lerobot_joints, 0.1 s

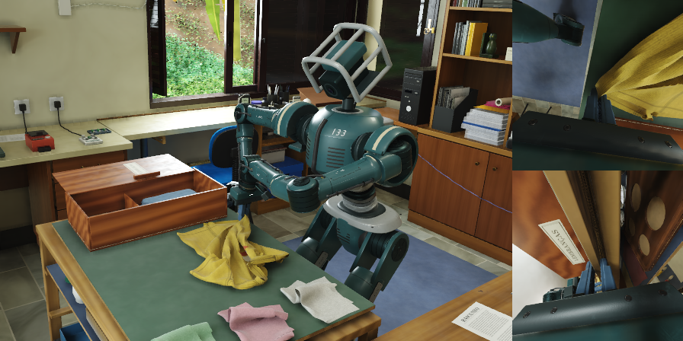R joints 42 90 -122 111 65 70 -103, 285 -351 18, 87 49 -3, -3 0 -100, 12. L joints 75 -9 -92 91 73 -79 10, 312 -178 43, 1 -20 -98, 100 0 1, 3. Torso joints 343. Base. Camera 1235 1148 764, -56 -76 -32, -81 58 3
{"right_j1.pos": 41.5, "right_j2.pos": 90.1, "right_j3.pos": -121.6, "right_j4.pos": 110.7, "right_j5.pos": 65.2, "right_j6.pos": 70.1, "right_j7.pos": -103.3, "right_grip.pos": 11, "left_j1.pos": 75.0, "left_j2.pos": -8.5, "left_j3.pos": -92.0, "left_j4.pos": 91.4, "left_j5.pos": 72.6, "left_j6.pos": -79.2, "left_j7.pos": 10.1, "left_grip.pos": 3, "t1.pos": 343.4, "forward.pos": 0.0, "left.pos": 0.0, "turn_left.pos": 0.0}

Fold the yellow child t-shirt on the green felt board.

{"right_j1.pos": 41.7, "right_j2.pos": 91.0, "right_j3.pos": -121.3, "right_j4.pos": 111.5, "right_j5.pos": 64.8, "right_j6.pos": 69.5, "right_j7.pos": -103.1, "right_grip.pos": 6, "left_j1.pos": 74.7, "left_j2.pos": -8.5, "left_j3.pos": -92.2, "left_j4.pos": 92.3, "left_j5.pos": 72.6, "left_j6.pos": -79.3, "left_j7.pos": 10.9, "left_grip.pos": 0, "t1.pos": 344.2, "forward.pos": 0.0, "left.pos": 0.0, "turn_left.pos": 0.0}
